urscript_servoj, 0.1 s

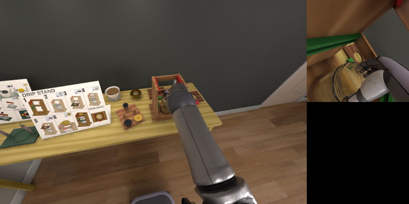R joints 104 -5 -33 58 -94 35 106, 677 -231 127, 2 0 -100, 98 20 2, 78, tips 11 -9 104, 18 83 105, 3 81 106, -11 76 102. Torso joints 803. Base. Head -11 46. Camera 130 -17 697, 68 -14 -72, -20 -98 0
servoj([1.8205, -0.0846, -0.5839, 1.0049, -1.6412, 0.6157, 1.8465])
rq_move(7)
set_thumb([0.011, -0.009, 0.104])
set_index([0.018, 0.083, 0.105])
set_middle([0.003, 0.081, 0.106])
set_ring([-0.011, 0.076, 0.102])
set_torso([0.803])
set_base([0.000, 0.000, 0.0000])
set_head([-0.1982, 0.7994])

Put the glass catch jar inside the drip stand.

servoj([1.8156, -0.0841, -0.5865, 0.9989, -1.6463, 0.6185, 1.8546])
rq_move(0)
set_thumb([0.011, -0.012, 0.102])
set_index([0.018, 0.088, 0.104])
set_middle([0.003, 0.088, 0.105])
set_ring([-0.011, 0.085, 0.102])
